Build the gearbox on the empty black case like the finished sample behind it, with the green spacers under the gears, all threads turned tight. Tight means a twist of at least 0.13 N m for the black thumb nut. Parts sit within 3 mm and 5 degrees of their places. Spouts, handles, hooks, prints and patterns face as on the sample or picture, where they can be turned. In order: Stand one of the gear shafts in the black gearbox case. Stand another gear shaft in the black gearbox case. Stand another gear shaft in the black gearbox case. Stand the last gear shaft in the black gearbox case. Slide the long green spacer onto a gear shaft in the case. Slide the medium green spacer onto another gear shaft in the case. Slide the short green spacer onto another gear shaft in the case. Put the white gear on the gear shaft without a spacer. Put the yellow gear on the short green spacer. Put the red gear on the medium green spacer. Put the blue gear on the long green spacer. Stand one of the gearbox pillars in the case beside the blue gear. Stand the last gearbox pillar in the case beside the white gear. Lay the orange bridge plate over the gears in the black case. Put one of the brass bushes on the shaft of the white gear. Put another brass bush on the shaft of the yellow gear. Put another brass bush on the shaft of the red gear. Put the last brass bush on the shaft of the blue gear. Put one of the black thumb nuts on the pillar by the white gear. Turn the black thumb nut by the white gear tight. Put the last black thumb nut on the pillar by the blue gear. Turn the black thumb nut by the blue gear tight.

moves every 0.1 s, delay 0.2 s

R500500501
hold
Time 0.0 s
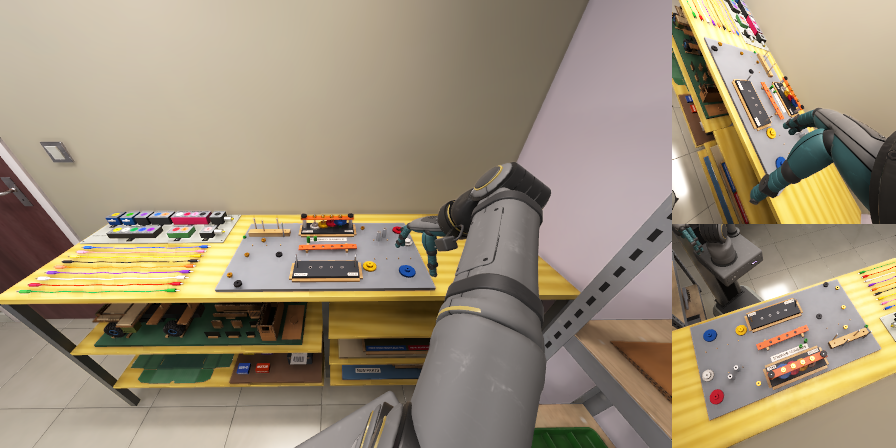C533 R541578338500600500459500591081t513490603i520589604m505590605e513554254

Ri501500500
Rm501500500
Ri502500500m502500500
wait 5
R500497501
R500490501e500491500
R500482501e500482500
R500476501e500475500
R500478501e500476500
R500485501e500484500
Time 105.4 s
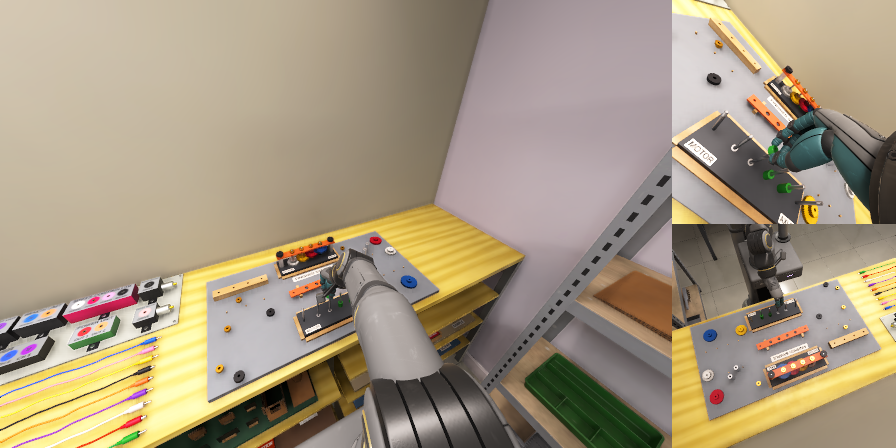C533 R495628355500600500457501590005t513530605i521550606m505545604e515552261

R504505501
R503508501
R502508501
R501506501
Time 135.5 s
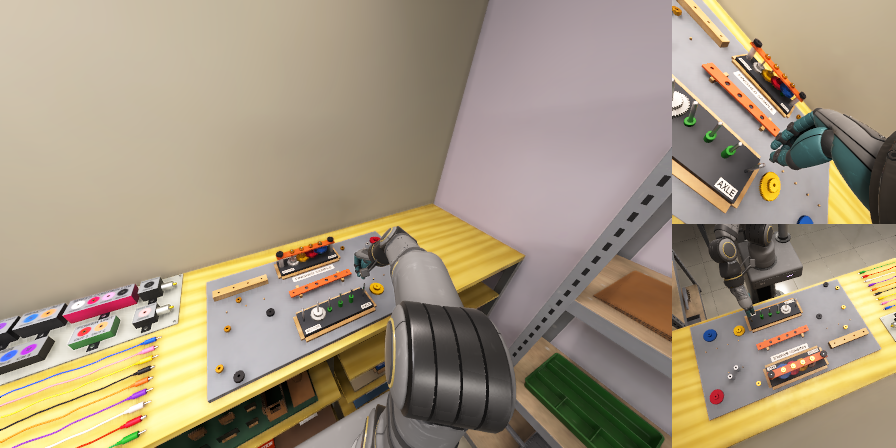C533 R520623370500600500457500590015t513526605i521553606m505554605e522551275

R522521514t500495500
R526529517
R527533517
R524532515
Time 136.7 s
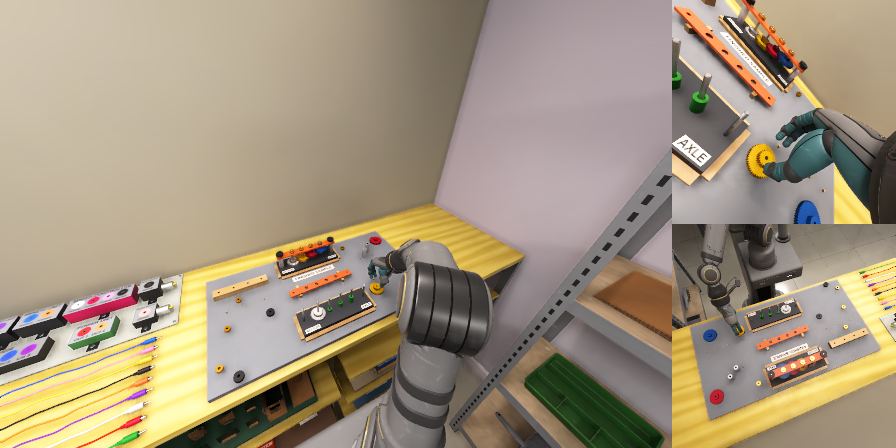C533 R534639378500600500457500590034t513516605i520563606m505563605e529554291

R502520501
R501520501
R500513500
R500507500
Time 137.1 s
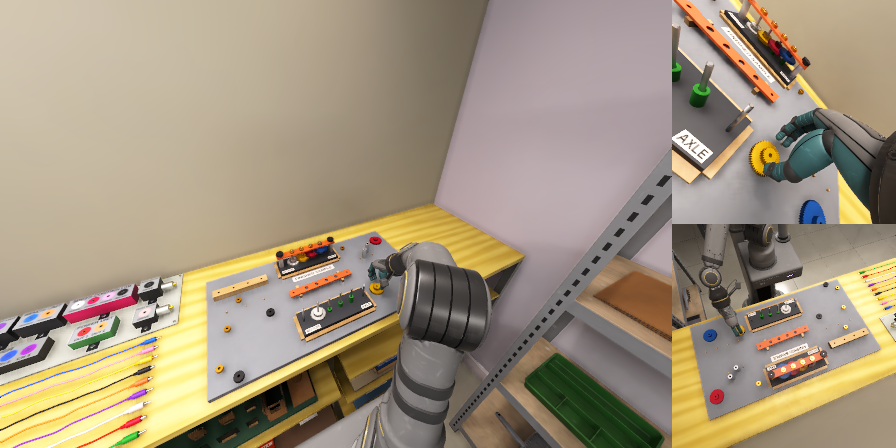C533 R535644378500600500457500590034t513516605i520563606m505563605e530555293

hold
hold
hold
Rt500506500i500493500m500495500
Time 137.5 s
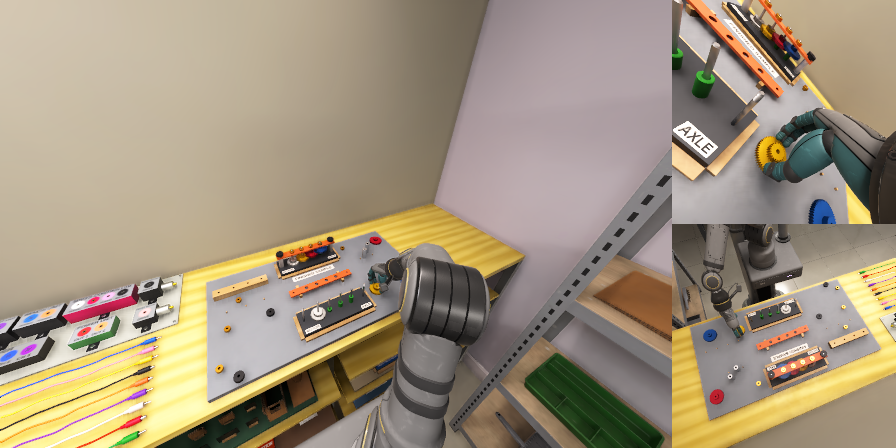C533 R535647378500600500457500590034t513516605i520563606m505563605e531556294

hold
Ri500493500m500495500
Rt500505500i499493500m500495500
Rt500500499i499498499m500495500
Rt500499500m500495500
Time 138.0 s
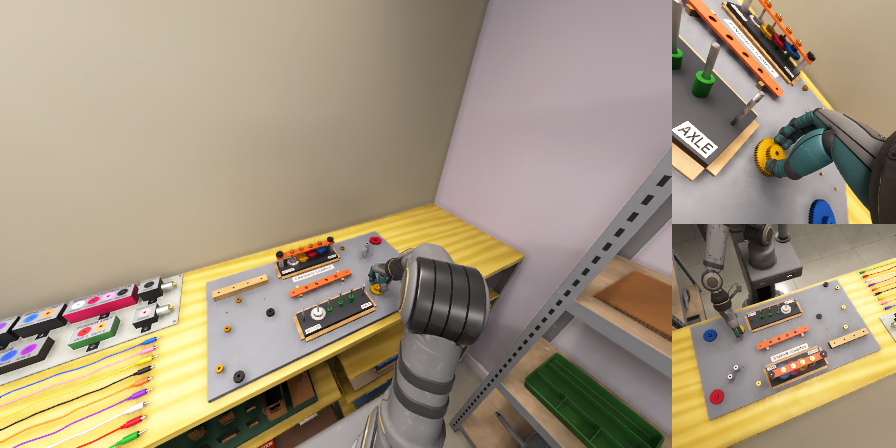C533 R535647378500600500457500590020t513523605i520554606m505556605e531556294

Rm500495500
Rm500495500
Rm500495500
Rt500503499m500499499
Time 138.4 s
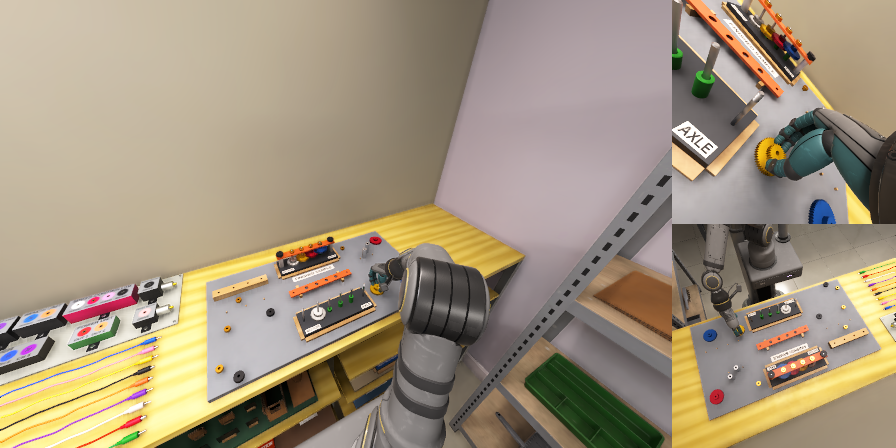C533 R535647378500600500457500590020t513521605i520555605m505551606e531556294

Rt500508499i500498500m500499499
Rt500507499i500499500
Rt500505499i500499500m500498499
Ri500499500m500496498
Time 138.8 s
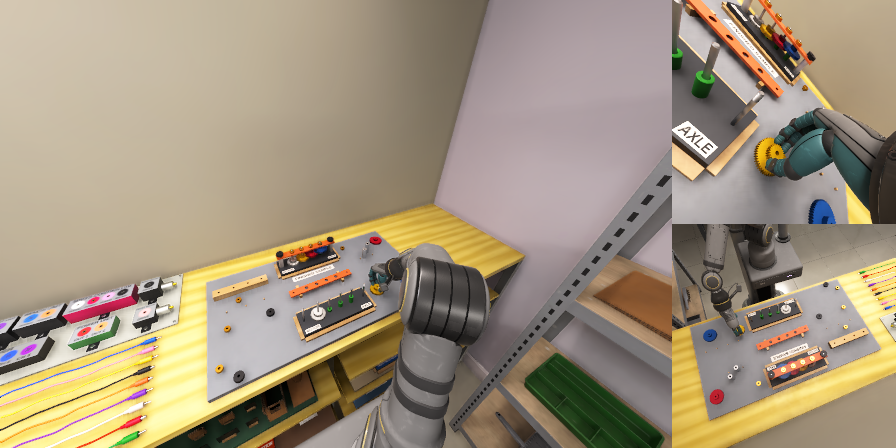C533 R535647378500600500457500590017t513523604i520554605m505552606e531556294

Rm500495498
Rt500504499
Ri500499500
Rt500505499
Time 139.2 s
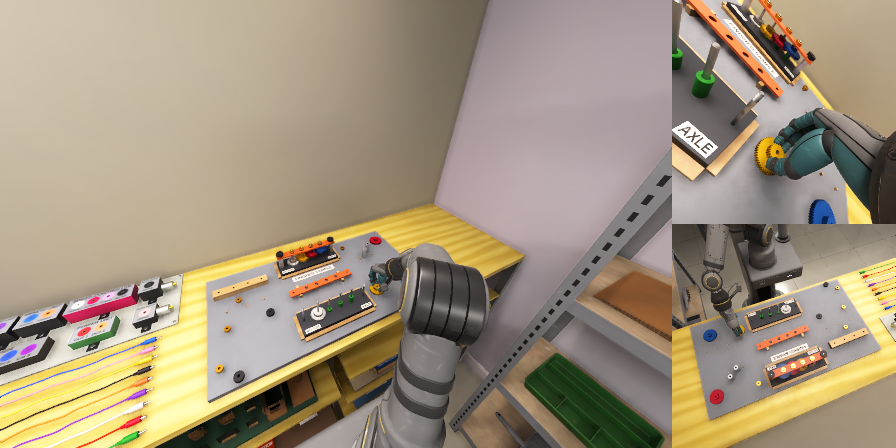C533 R535647378500600500457500590017t513523604i520553605m506551605e531556294

R499495500
R499488500t499506499i500498500
R497476499t499507498i500498499
R494466497m500495498
R490460494
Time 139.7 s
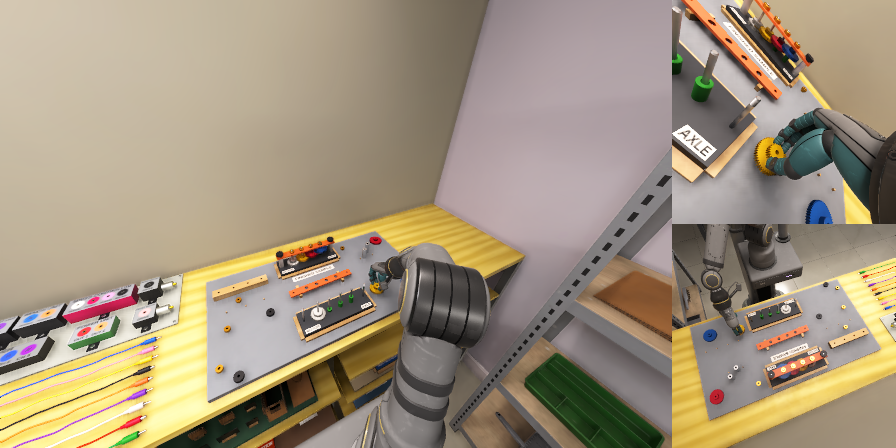C533 R534642378500600500457500590016t513523604i520552605m506551605e530555292

R488458493t500507499
R485462492
R483469490
R477479487
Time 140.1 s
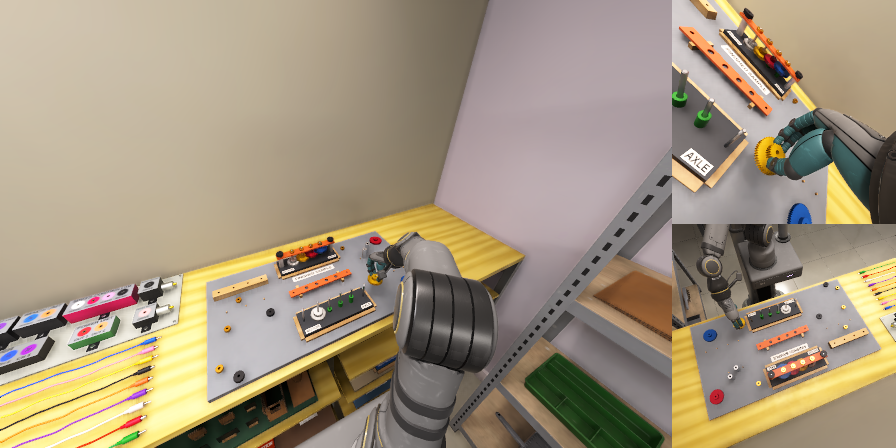C533 R530628376500600500457500590016t513523605i520552605m506551605e526552284

R471489483
R463496479
R454499474
R449499471t501508498m499494498
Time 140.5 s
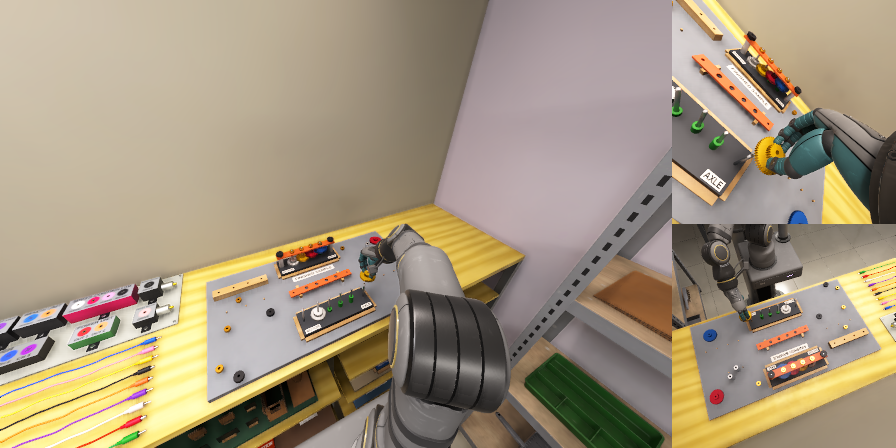C533 R519624370500600500457500590016t513523605i520552605m506551605e522551276

R447500469t501509498i500498500
R452500472t501510498m499493498
R461500477t500510497
R472502484i499497499
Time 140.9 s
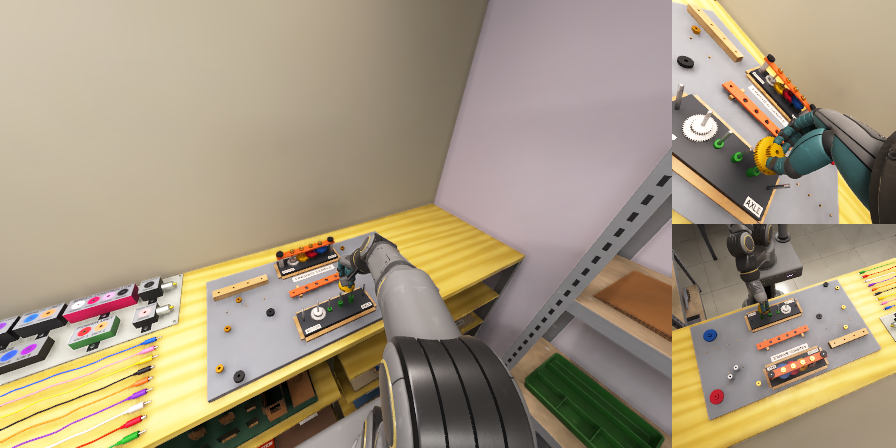C533 R504624361500600500457500590015t514524605i520553605m505551606e519551264

R481505489m500493497
R489506494
Rt499506499i500498500m500495498
R498502500
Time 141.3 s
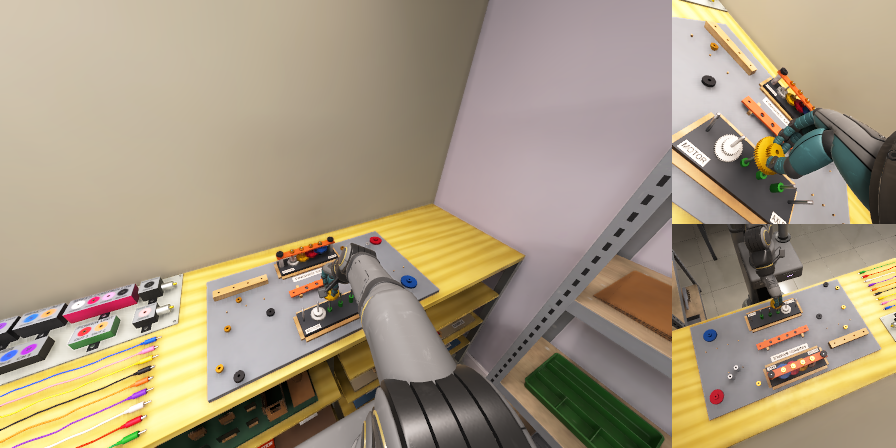C533 R495625356500600500457500590015t514524604i520553605m505551606e517552260

hold
Ri500499499
hold
R501501501
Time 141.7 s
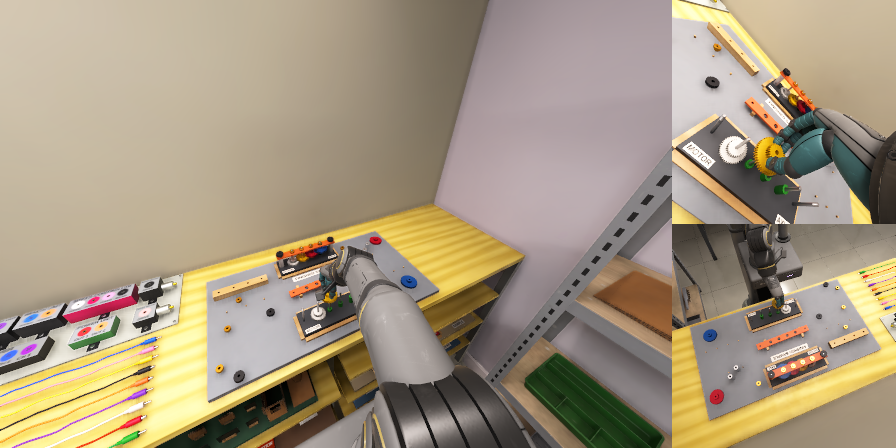C533 R495626356500600500457500590016t513523605i520552605m505551606e517552260

R500504501
R500507501
R500508501
R500507501
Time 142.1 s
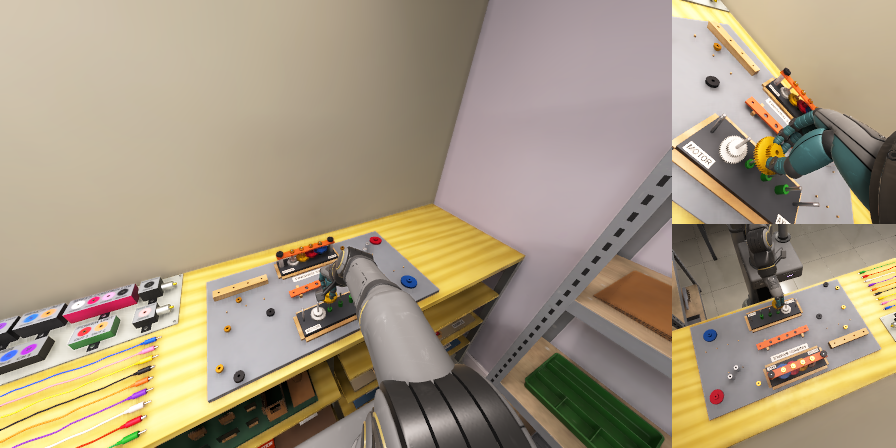C533 R495627356500600500457500590016t513524605i520553605m505551606e518552261

hold
hold
R500500501
hold
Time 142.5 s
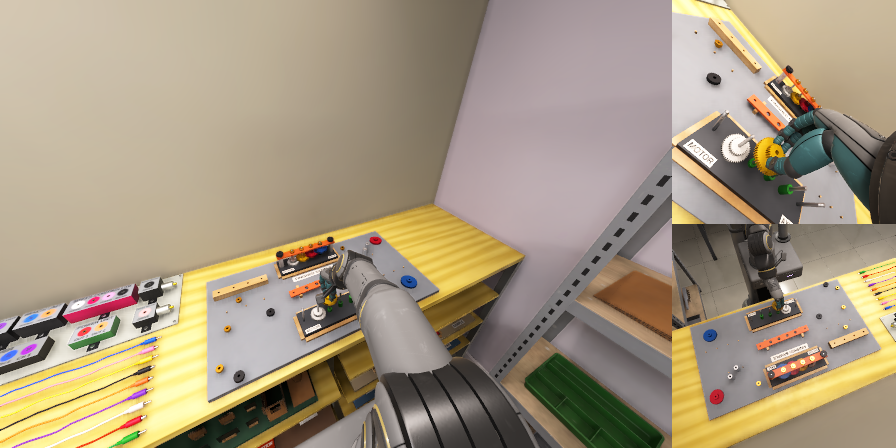C533 R495629356500600500457500590016t513524605i520553605m505551606e518552262

hold
R500507501
R500516501
R500524502
R501528502
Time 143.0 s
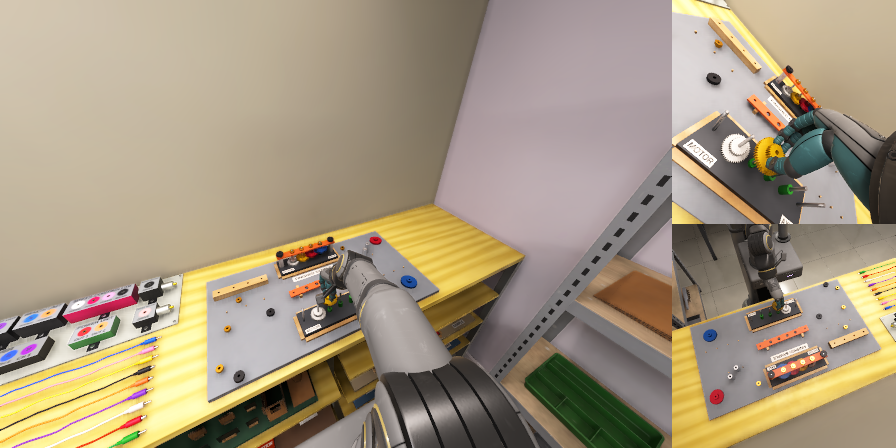C533 R495630356500600500457500590016t513524605i520553605m505551606e518552263

R501524501
R500518501
R500510500
hold
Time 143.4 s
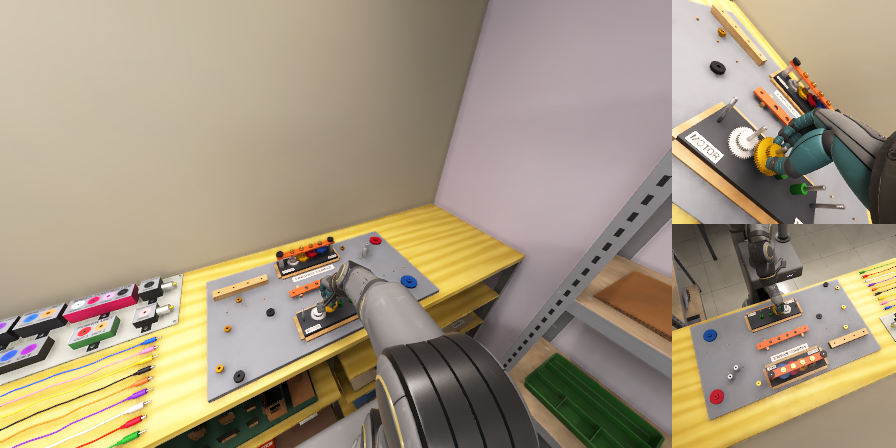C533 R495638356500600500457500590016t513524605i520553605m505551606e519551268

hold
hold
R500500501t500505499m500496498
Rt500502499i500499500m500499499
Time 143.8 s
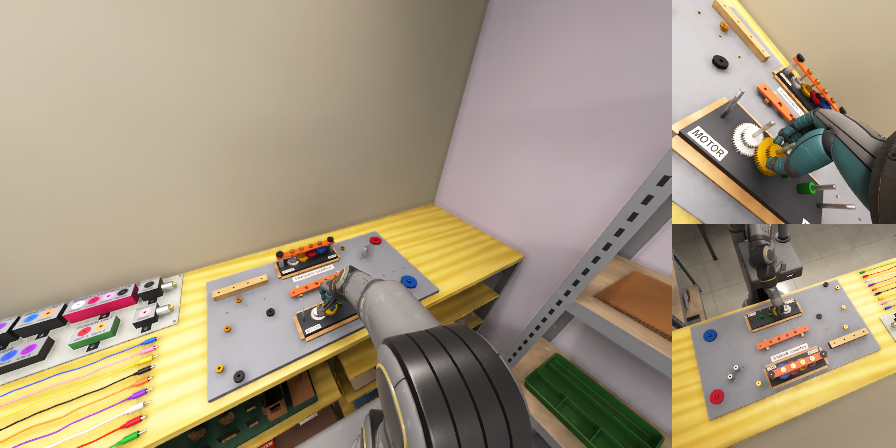C533 R495640356500600500457500590016t513524605i520553605m505551606e519551269

Rt500499500i500501500m500501500
Rt500499500i500502500m500501500
Rt500498500i500503500m500502500
Rt500498500i500503500m500503500
Rt500495500i500506500m500507500
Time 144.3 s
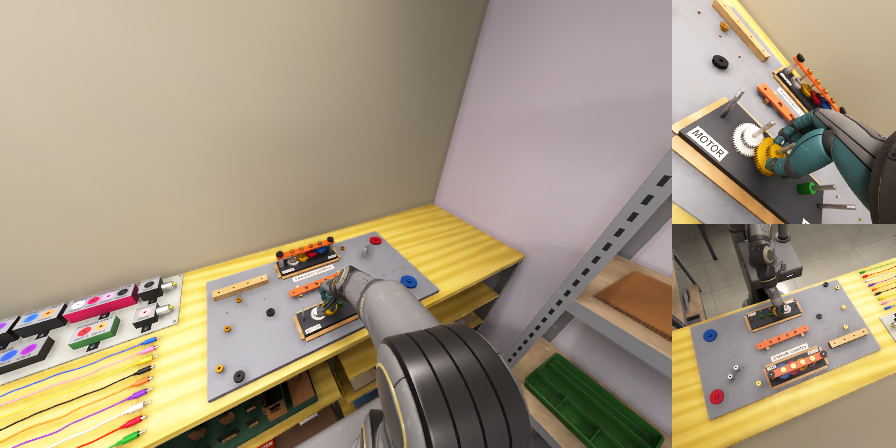C533 R495640356500600500457500590019t513522605i520554605m505552606e519551269

Rt500495500i500506501m500509500
hold
Rt500499500
hold
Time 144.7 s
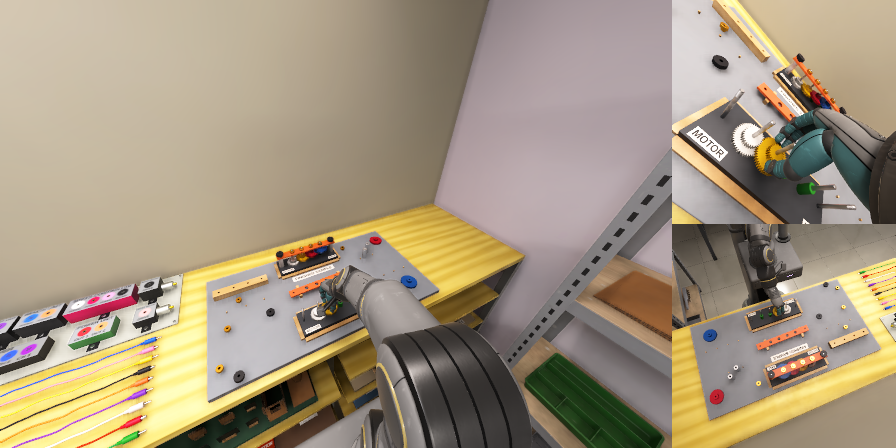C533 R495640356500600500457500590030t513517605i520560605m506560606e519551269

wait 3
R500498501
R500492501
R500483501
R501472501
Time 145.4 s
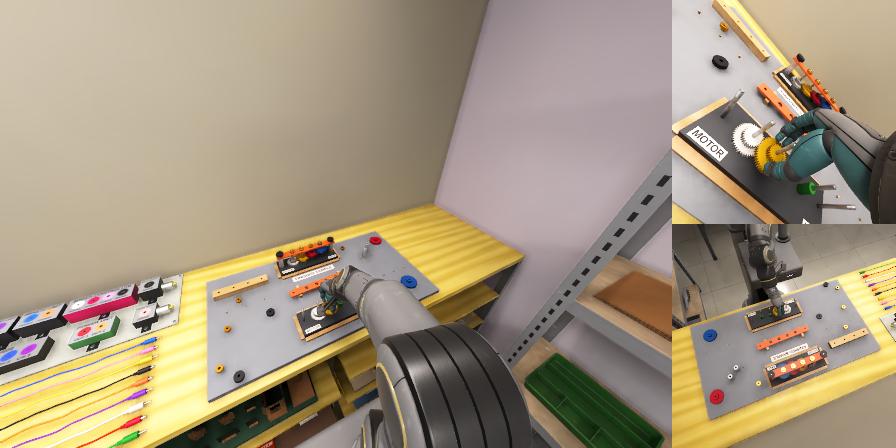C533 R495640356500600500457500590032t513517605i520561606m506562606e519551268

R501465500e492503479
R501466500
R500472500
R500483501
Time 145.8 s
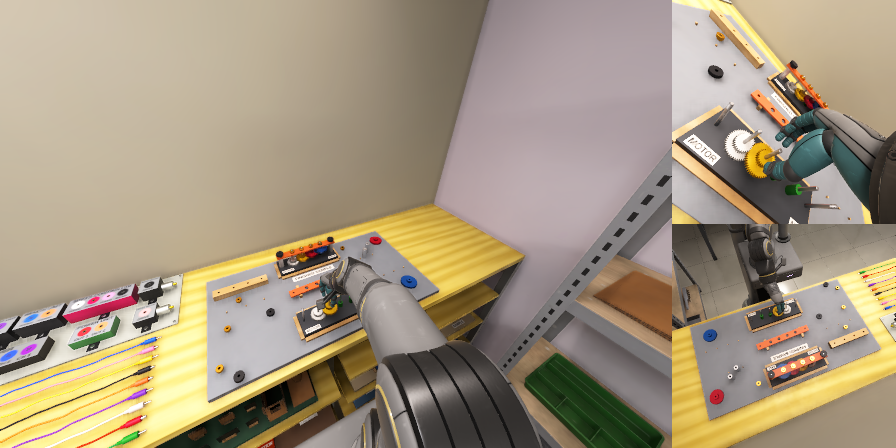C533 R495630356500600500457500590032t513517605i520561606m506562606e517552262

hold
hold
hold
hold
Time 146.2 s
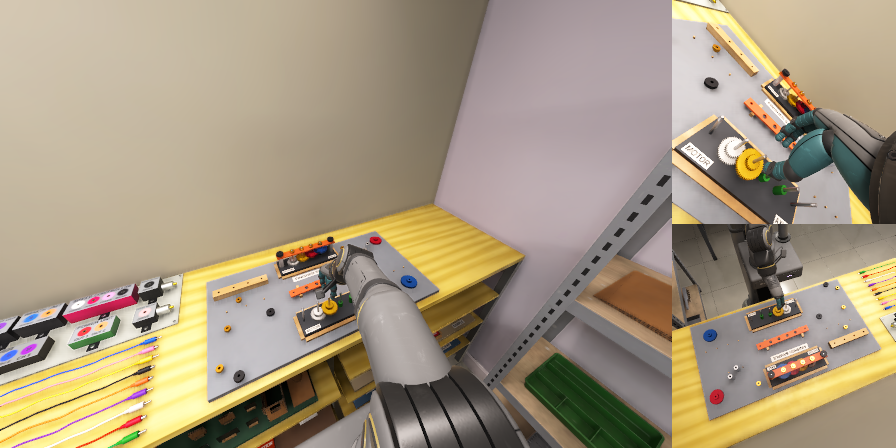C533 R495625356500600500457500590032t513517605i520561606m506562606e517552260

B500496500
B500484500
B501468500
B501454500
B501446500
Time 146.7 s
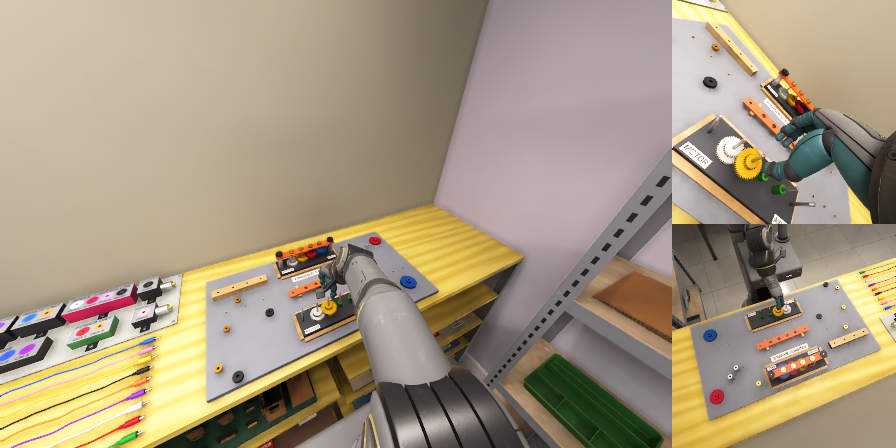C533 R496625356500600500457500590032t513517605i520561606m506562606e518552261

B501446500
B502454500
B501467500
B500483500
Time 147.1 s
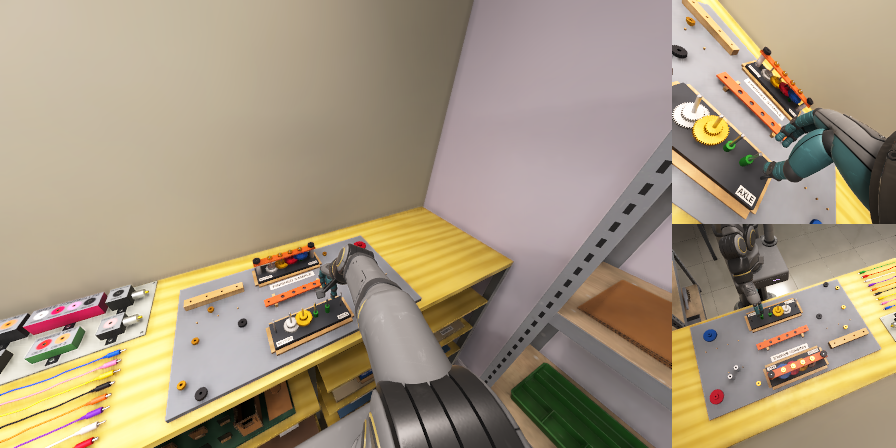C533 R495625356500600500457500590032t513517605i520561606m506562606e518552261

hold
hold
hold
hold
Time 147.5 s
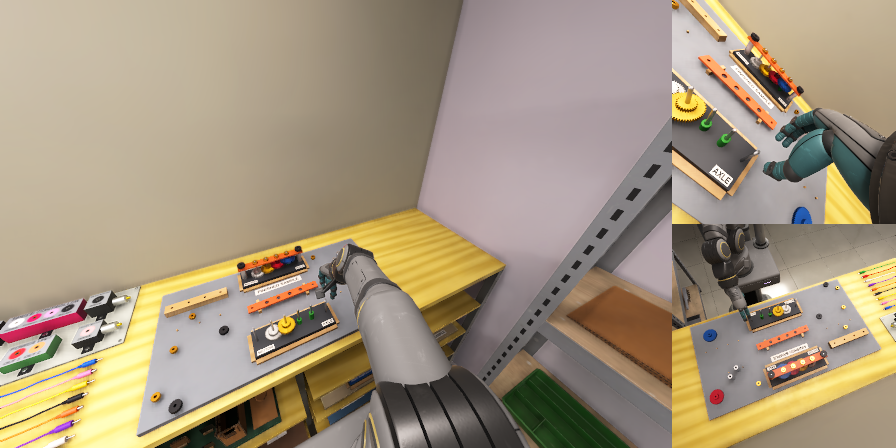C533 R495625356500600500457500590032t513517605i520561606m506562606e517552260

hold
hold
R501495503
R502491508
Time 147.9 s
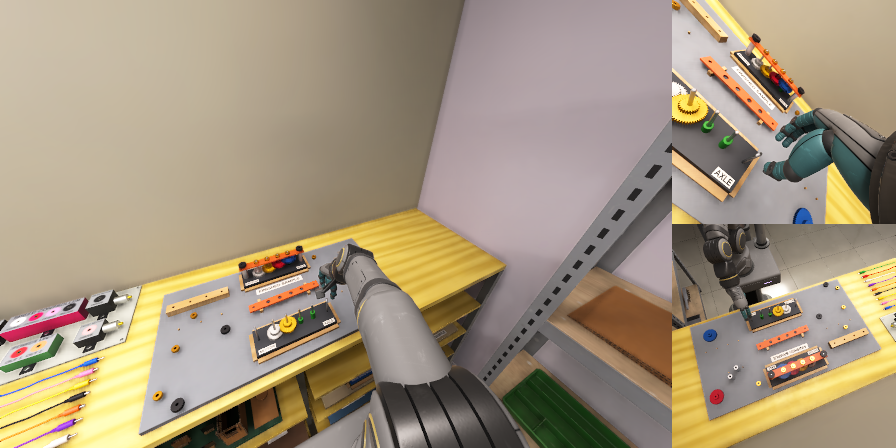C533 R495625356500600500457500590032t513517605i520561606m506562606e517552260

R505493518500502500500
R507500529
R511507544500504500500
R515511555500505500500
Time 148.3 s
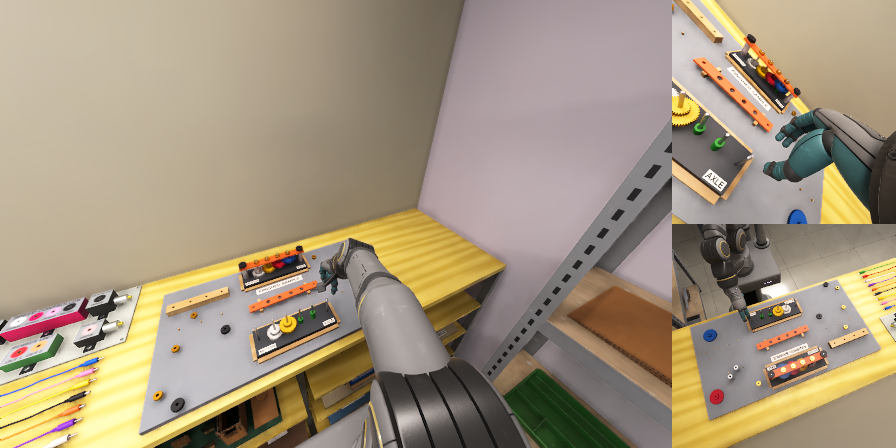C533 R496623361500600500458500591032t513517605i520561606m506562606e517551265

R517513564500506500500
R518514567500506500500
R518515568501505500500
R518515568501505500500
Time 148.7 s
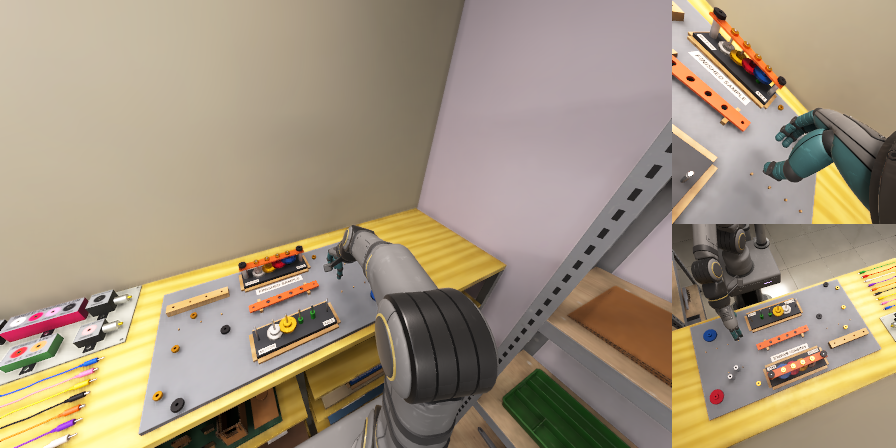C533 R502627381500600499464501593032t513517605i520561606m506562606e522552285

R518515568501506500500
R518514568501506500500
R518514568501506500500
R517514567501506499500
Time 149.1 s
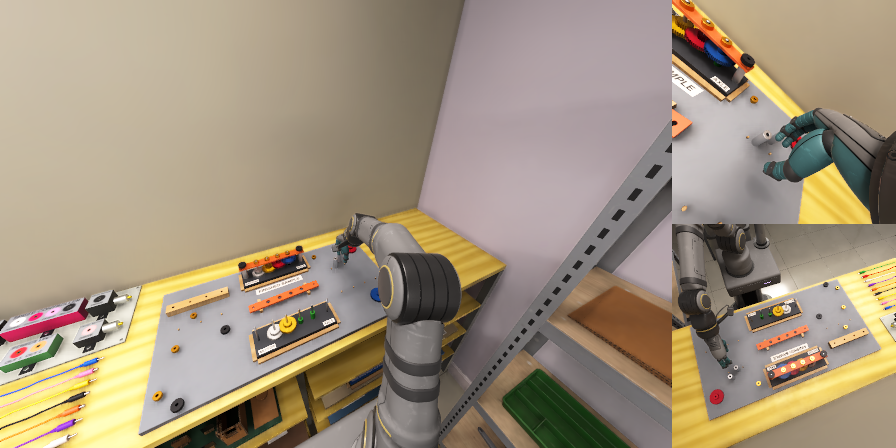C533 R508632404500600499470501595032t513517605i520561606m506562606e526561306

R516514562501505499500
R514513553501505500500
R510511539
R506509526501502500500
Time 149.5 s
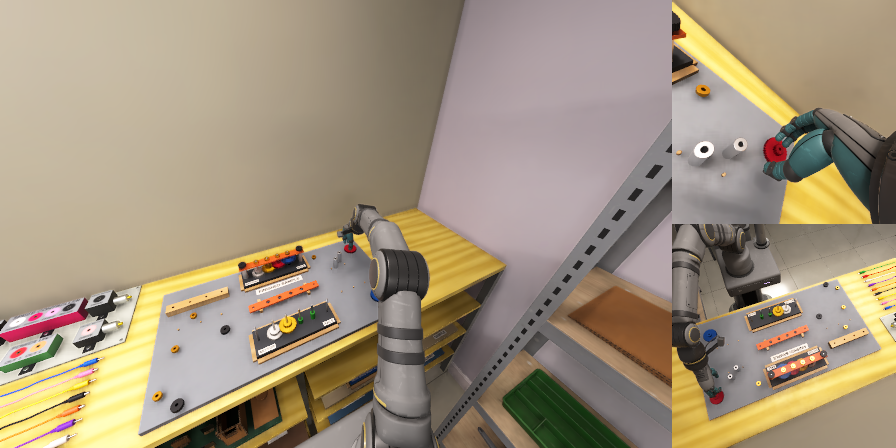C533 R515637427500600499476501597032t513517605i520561606m506562606e527577323

R503506514
hold
hold
hold
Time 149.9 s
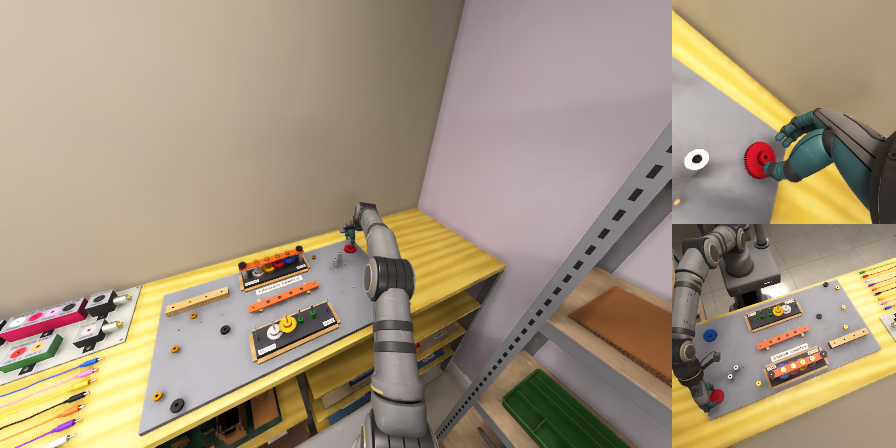C533 R516639432500600499477501597032t513517605i520561606m506562606e526586329

R500507499
R501515499
R501520499
R500519500
R500513500
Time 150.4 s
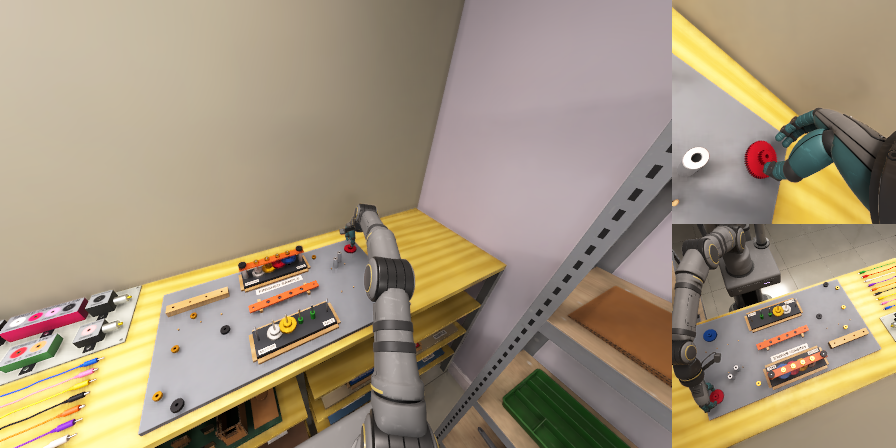C533 R516642432500600500477500597032t513517605i520561606m506562606e526586329

hold
hold
R500500500
hold
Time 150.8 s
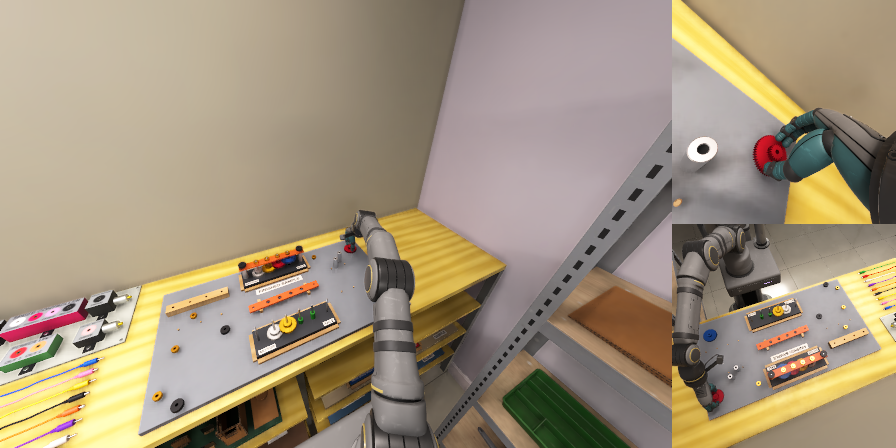C533 R516647432500600500477500597032t513517605i520561606m506562606e527587330

Rt500504500i500496500m500496500
Rt500507500i500494500m500494500
Ri500494500
Rt500506500i500493500m500494500
Rt500505500i500494500m500494500
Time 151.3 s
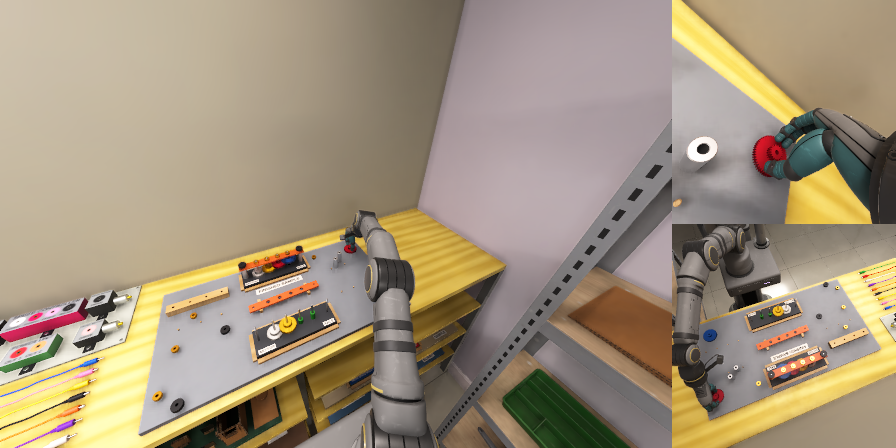C533 R516647432500600500477500597022t513522605i520556606m505557606e526587330

Rt500505500i500493500m500494500
Rt500506500i500493500m500494500
Rt500501499i499498499m500494499
Rt500504499i499496499m500498499
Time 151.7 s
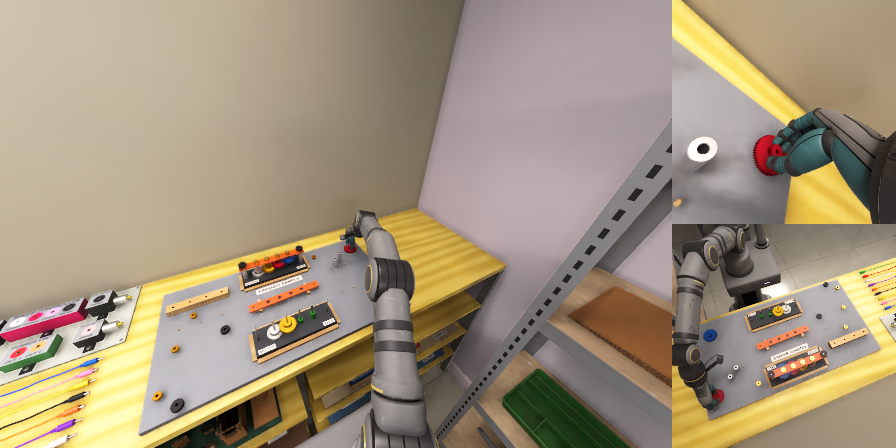C533 R516647432500600500477500597013t513526605i521551606m506551606e526587330

Rt500509497i499495498m500498498
Rt501514496i499493498m500497498
Rm499496498
Ri498493498
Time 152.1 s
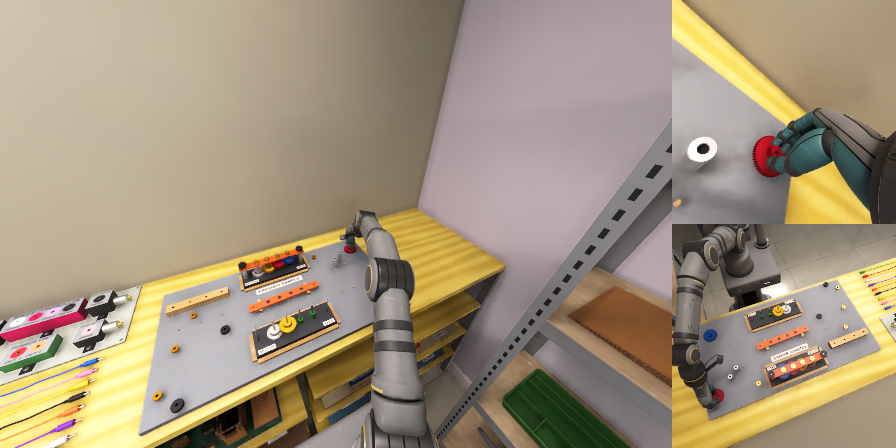C533 R516647432500600500477500597011t512526605i521549606m506550605e526587330

hold
R500499500t502512497m500495498
R500492499
R499484497
